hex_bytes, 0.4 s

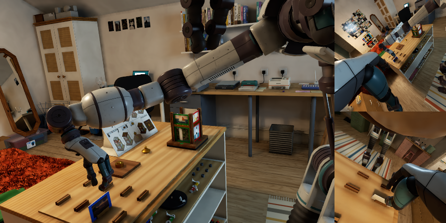R -272 440 797, 1 100 0, 86 -1 -52, 22, tips 21 37 153, 34 79 154, 10 80 154. L 94 -4 291, 0 100 -1, 59 0 -81, 119, tips 22 14 152, 30 -130 154, 6 -130 154. Base. Camera 568, -2 25 97, 100 8 0

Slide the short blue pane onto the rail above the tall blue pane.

78D7FE8C58037EE7A2CFB800800800800800800800800800800800800800800800000800800800800800800800800800800800800
